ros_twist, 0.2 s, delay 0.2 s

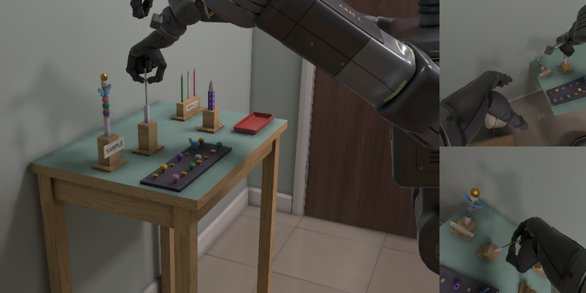R 666 -200 165, 0 0 -100, 99 -17 0, 2, tips 17 34 106, 19 57 108, 6 45 67, -10 42 59, -22 40 54. L 502 54 377, 0 0 -100, -100 0 0, 96, tips 15 12 123, 21 -106 124, 4 -106 125, -13 -107 122, -28 -104 102. Camera 155 1012 507, 24 -90 -36, -96 -26 1

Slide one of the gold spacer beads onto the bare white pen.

right_twist: {linear: {x: 0.000, y: -0.001, z: -0.057}, angular: {x: 0.00, y: 0.00, z: 0.00}}
right_gripper: {position: 0.000}
right_thumb: {thumb_x: 0.000, thumb_y: 0.000, thumb_z: 0.000}
right_index: {index_x: 0.000, index_y: 0.000, index_z: 0.000}
right_middle: {middle_x: 0.000, middle_y: 0.000, middle_z: 0.000}
right_ring: {ring_x: 0.000, ring_y: 0.000, ring_z: 0.000}
right_little: {little_x: 0.000, little_y: 0.000, little_z: 0.000}
left_twist: {linear: {x: 0.000, y: 0.000, z: 0.000}, angular: {x: 0.00, y: 0.00, z: 0.00}}
left_gripper: {position: 0.096}
left_thumb: {thumb_x: 0.000, thumb_y: 0.000, thumb_z: 0.000}
left_index: {index_x: 0.000, index_y: 0.000, index_z: 0.000}
left_middle: {middle_x: 0.000, middle_y: 0.000, middle_z: 0.000}
left_ring: {ring_x: 0.000, ring_y: 0.000, ring_z: 0.000}
left_little: {little_x: 0.000, little_y: 0.000, little_z: 0.000}
